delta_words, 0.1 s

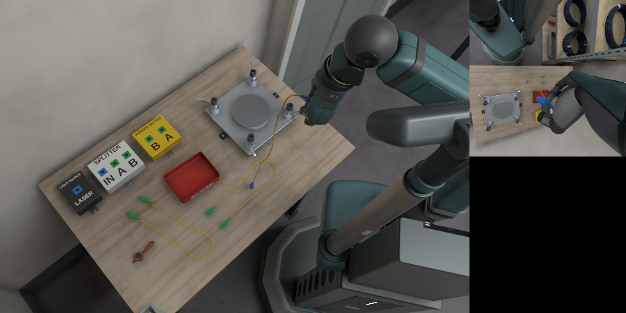R 191 674 449, -15 74 65, -19 63 -76, 2, tips 19 34 106, 19 57 108, 7 46 62. Base. Camera 1199, 6 91 42, 100 -6 0

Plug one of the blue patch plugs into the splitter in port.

R right 0 close 2t501507496i501493495m500500500 B500500500
